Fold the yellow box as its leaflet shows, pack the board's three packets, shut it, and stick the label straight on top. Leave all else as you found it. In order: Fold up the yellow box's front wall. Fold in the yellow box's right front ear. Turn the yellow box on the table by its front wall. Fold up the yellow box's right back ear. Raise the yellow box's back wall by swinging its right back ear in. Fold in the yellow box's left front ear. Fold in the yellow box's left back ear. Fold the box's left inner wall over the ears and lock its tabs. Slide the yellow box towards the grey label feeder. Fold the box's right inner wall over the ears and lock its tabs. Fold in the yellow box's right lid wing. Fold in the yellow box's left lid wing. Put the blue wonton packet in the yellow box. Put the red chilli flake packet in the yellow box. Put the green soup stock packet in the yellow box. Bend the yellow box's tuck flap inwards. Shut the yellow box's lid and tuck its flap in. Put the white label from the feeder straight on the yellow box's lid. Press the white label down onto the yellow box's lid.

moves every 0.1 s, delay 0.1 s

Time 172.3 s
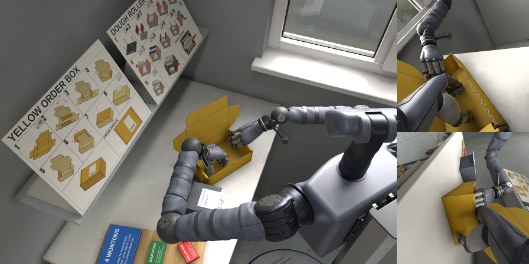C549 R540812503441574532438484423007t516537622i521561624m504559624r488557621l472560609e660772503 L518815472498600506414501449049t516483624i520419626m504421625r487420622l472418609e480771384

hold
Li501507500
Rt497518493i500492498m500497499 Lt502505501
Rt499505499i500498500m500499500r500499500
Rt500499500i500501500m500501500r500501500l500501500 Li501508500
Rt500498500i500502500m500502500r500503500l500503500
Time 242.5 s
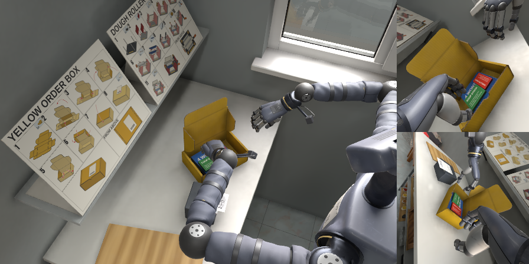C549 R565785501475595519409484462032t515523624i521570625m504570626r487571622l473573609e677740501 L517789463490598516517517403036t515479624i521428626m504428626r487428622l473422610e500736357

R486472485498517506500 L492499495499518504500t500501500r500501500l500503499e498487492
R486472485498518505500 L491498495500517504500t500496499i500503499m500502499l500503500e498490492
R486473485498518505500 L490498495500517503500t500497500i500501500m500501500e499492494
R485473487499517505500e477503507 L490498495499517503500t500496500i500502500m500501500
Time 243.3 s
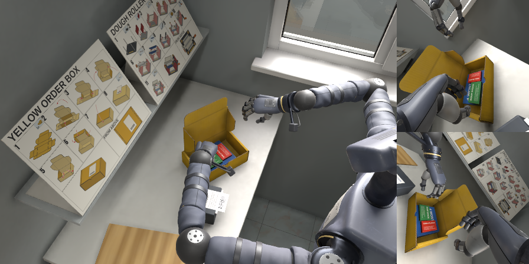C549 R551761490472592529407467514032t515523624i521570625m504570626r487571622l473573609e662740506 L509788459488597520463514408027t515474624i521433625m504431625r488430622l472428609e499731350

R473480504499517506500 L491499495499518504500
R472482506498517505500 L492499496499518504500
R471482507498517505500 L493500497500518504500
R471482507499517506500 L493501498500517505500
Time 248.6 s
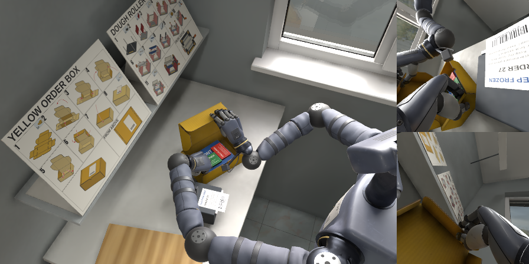C549 R516768499445507583482402496000t517539624i524552625m504549624r488546621l475548608e616764495 L502805459484594531410499456003t516465624i522446626m504447625r487449622l472450610e503750361

R498509505
Lt503469485i498519491m500506497r501506497
Rt500523490i496485493m501494497r500498499
R499505503498501498500t500508497i498495498m500498499r500499500
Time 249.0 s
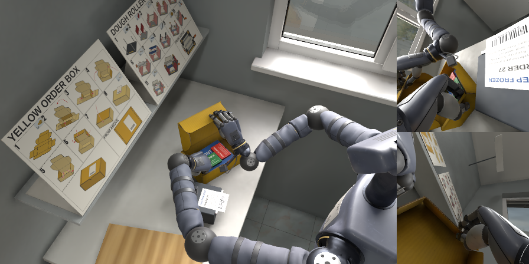C549 R516769500445503583484401493000t517538624i524552625m504549624r488546621l473549608e615765494 L502805459484594531410499456003t516465624i521446626m504447625r487450622l472450610e503750361

R500503502497501497500t500499500i500501500m500501500r500501500l500501500
R502497499493501495500t500498500i501502500m500502500r500502500l500502500
R505491496490500493500t500497500i501503500m500503500r500504500l500504500
R506488493489500493500t500496500i501503500m500504500r500504500l499505500
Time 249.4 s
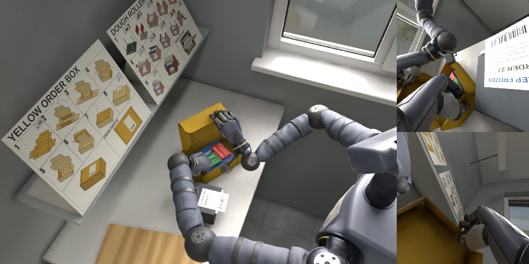C549 R516769499446509583481402498001t518536624i524554625m504551625r488548621l473549608e616764495 L502805458484594531410499456003t515465624i519446626m504447624r487450622l472450610e503750361

R505487492489501493500t499496500i500504500m500509500r500510500l499509500e504489506
R504486493487501491500t498489500i499513499m500517500r500518501l499518501e502486506
R504485492485500490500t498496500i497508499m500508500r500510500l500508501e503487506
R506484490485500490500t498490500i497513499m500510500r500511500l500511501e501487505
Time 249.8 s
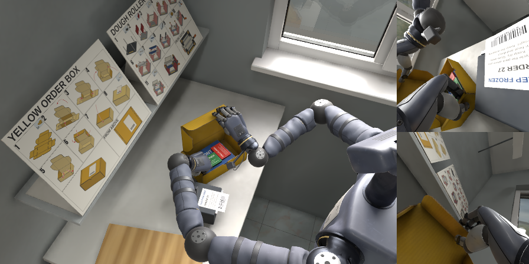C549 R520763495448530580469406515015t517531624i524561625m504561625r488559622l472560609e618759498 L502805458484594531410499456003t515465623i519446626m504447624r487450622l472450610e503750361

R508484488485500490500t499485500i498514500m500513500r500512500l500514500 Lt503469486i500520491m501505498
R509483486484500490500t500485500i499514501m500515500r500518500l500515500
R508483486484500490500t500490500m500511500r500511500l501511499
R502486494484501490500r500507500l500507500 Li496518491r502506497
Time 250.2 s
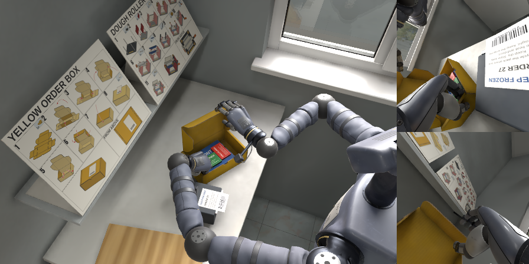C549 R524757489455555570456418536047t515516624i521578625m504577625r488575622l472577610e618754500 L502805459484594531410499456004t516465624i523446626m504447625r487450622l472450610e503750361

R495491505484501490500
R489494513484502491500e493488500
R487496517484502491500e492488499 Lt499467485i491515494r501505497
R486496518484502491500e492489499
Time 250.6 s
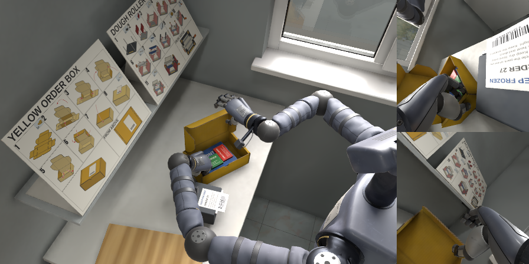C549 R524753489464574556446434553055t515512624i521581625m504582625r488582622l472584609e615749500 L502805459484594531410499455004t518466624i529448625m504448624r488450622l472450610e503750361

R486496519484502491500 Li492516493
R486496519484502491500 Lt502468485i494518491
R486497520484502491500
R486496520484502491500
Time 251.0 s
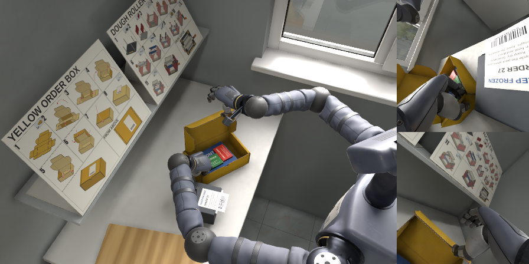C549 R518751496479592534440461570055t515512624i521581625m504582625r488582622l472584610e610745498 L502805458484594531410499456004t516465624i525446626m504447625r487448622l472450610e503750360

R487497518485502492500
R492498510491501496500
R497500504498500499500 Li492519491m500505498
hold
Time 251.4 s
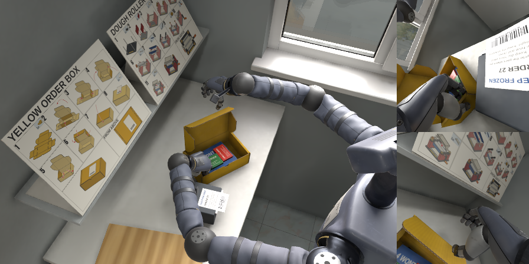C549 R514750502491599514439483577055t515512624i521581625m504582625r488582622l472584610e604741496 L502805459484594531410499455004t517465624i527447626m504447625r488449621l472450610e503750360

R499501501
hold
hold
R498502502
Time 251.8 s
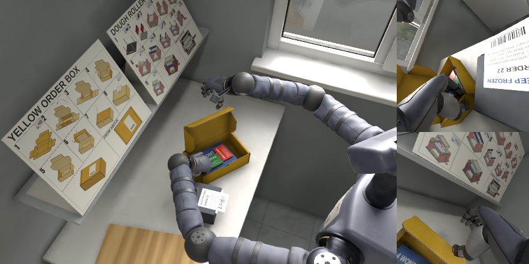C549 R514750502491598515439482577055t515512624i521581625m504582625r488582622l472584610e604740496 L502805458484594531410499456004t515465624i521446626m504446625r487448622l472450610e503750360

R498502503
hold
hold
hold
R499507502493501495500
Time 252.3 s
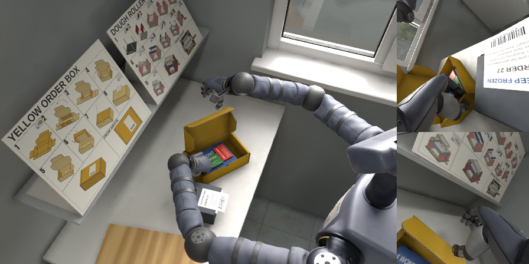C549 R514750503491598515439482577055t515512624i521581625m504582625r488582622l472584610e604741496 L502805458484594531410499456004t515465624i521446626m504446625r487448622l472450610e503750360

R500513502486501491500
R499515502484501490500
R499515501485501490500t500501500i500499500m500499500r500499500l500499500
R500515502485502490500
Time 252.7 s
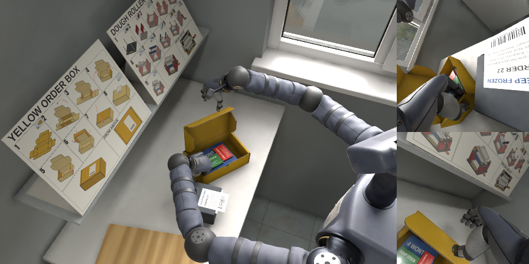C549 R514754502501600499439502579055t515512624i521581625m504582625r488582622l472584610e601740494 L502805458484594531410499456004t515465624i521446626m504446625r487448622l472450610e503750360

R501516501485502491500
R501516499487501493500
R502517498490500494500t500503500i500497500m500497500r500497500l500497500
R502518497491500494500t500505500i500498500m500499500
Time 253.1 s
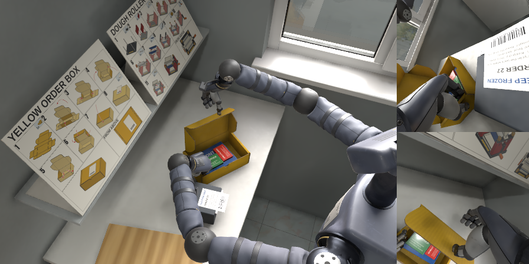C549 R516760501514596477443527577053t515512624i521581625m504581625r488581622l472583610e596740491 L502805458484594531410499456004t515465624i521446626m504446625r487448622l472450610e503750360

R501518498491500494500t500510499i500495499m500498500r500494500l500495500
R500516499491500494500t501516498i500493499m500497500l500495500
R500515499491500495500t501518497i500492499m500495499r500496500
R501514500491500495500t502516497i500493499m500495499r500496500l500496500
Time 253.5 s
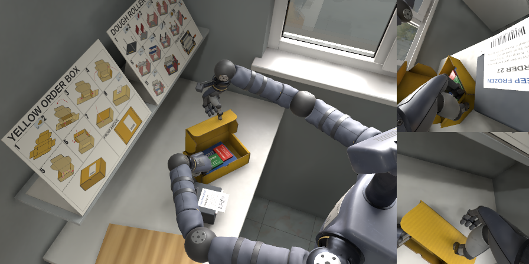C549 R517766499523590464446543572043t515518624i521575625m504579625r488576622l472578610e594741488 L502805458484594531410499456004t515465624i521446626m504446625r487448622l472450610e503750360

R501512502492500495500t502511498i500495499m500496499r500496500l500496500
R500508502496500497500t501503500i500499500m500498500r500496500l500496500
R499505502499500499500t500499501i500502501m500500501
Lt505469485
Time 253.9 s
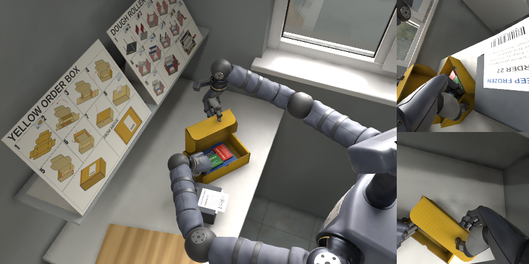C549 R518770498529584454449554567029t516527623i521569624m504573624r488571622l472573610e591740486 L502805458484594531410499456004t515465624i521446626m504446625r487448622l472450610e503750360

hold
hold
hold
L500504500500502499500t503475490i499516493r501506497
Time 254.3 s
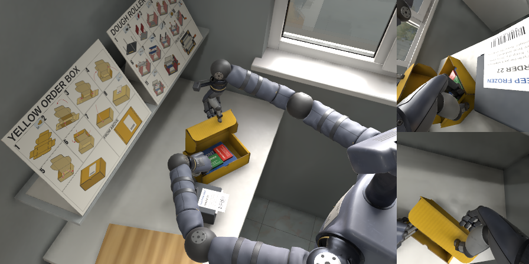C549 R518770498529584454449555566034t516523624i521571625m504574625r488570622l472572610e591740486 L502805458484594531410499456004t515464623i521446626m504446625r487448622l472450610e503750360

L500500499500504499500t501490497i499506498m500502499r500502499
L500499500t500501500i499500500m500499500r500499500l500499500
R501503500 L501497499t500502500i499498500m500498500r500498500l500498500
R504503495506500503500e513509510 L501485496501500497500t500503500i500497500m500497500r500496500l500496500e497493494
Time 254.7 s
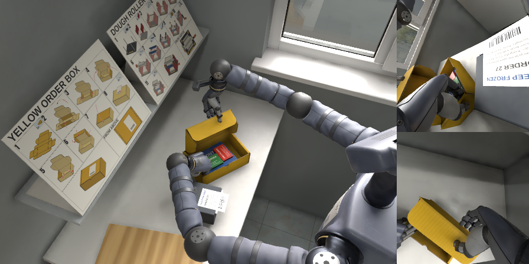C549 R518770498529583453449555566036t516521624i521571625m504574625r488570622l472572610e591740486 L502805458486594531409500459006t515466624i521444626m504446626r487448622l472449610e503750361

R507504490511500506500 L500474493503499494500t500503499i500497499m500496499r500495500l500495500e494491488
R510505486513501508500 L496475487504496492500t500510500i500484500m500488500r500487500l500482500e493496478
R511506485514501508500 L491482481505492491500t500508500i500488499m500488500r501490500e492501470
R510508485515500508500 L485491476505489492500t500505501r501491500e493505462
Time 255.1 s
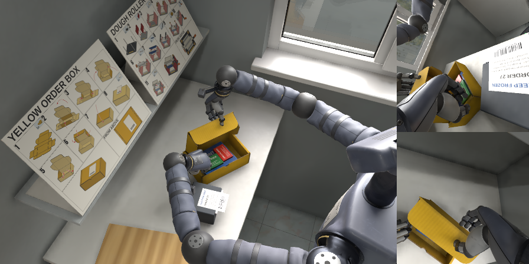C549 R520771494522591464445542573036t516522624i521571625m504574625r488570622l472572610e598746491 L502796454492594534410508457017t515471623i521438626m504440625r487441622l472442610e501747355

R509510485514500508500 L482497473505487492500i500499500r500494500l501495499e495508459
R509511485514500508500 L482499473506486491500i500501500e497508458
R510511486514500509500 L484499475505486492500i500501500
R510513486514500509500 L490500485503491495500l500499500
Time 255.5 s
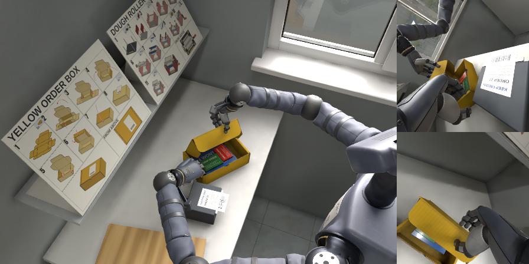C549 R524773489512598482442521579035t516523624i521571625m504574625r488570622l472572610e606752495 L496793444496591540420521444031t515476624i521430626m504431625r488431622l473429609e499750337

R509514487514500508500 L497500496
R508515489514500508500
R508516489514500508500
R507515488514500508500t500504500i500496500m500498500r500498500l500498500
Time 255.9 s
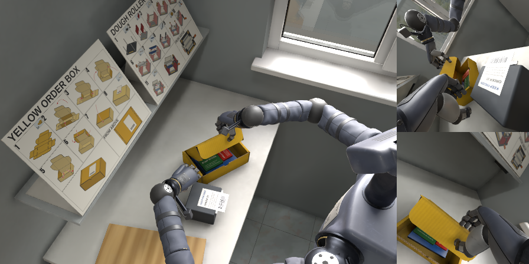C549 R528778483497600506441494581034t515524624i521572625m504574625r488570622l472572610e612758496 L493793439497590544428528437030t515476624i521431625m504431625r487430622l473428609e499751331

R507515488514500509500
R507516489514500509500
R506517490514500508500e505509498
R505518491514500508500t501504499e503509497
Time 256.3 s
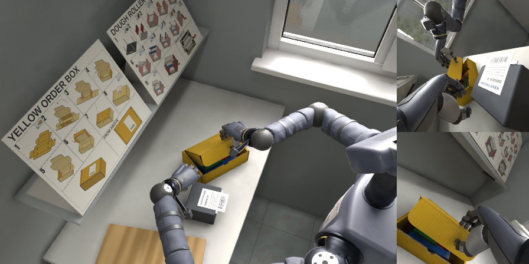C549 R530784479485595526444470577033t515524624i521572625m504572625r488568622l472570610e615763495 L493793439497590544428528437030t515476624i521431625m504431625r487430622l473428609e499751331

R504518492514499509500e503511496
R504518492514499509500t501503499i500498499e502512495
R504517493513500508500t501502500
R503510495508500505500t501501500
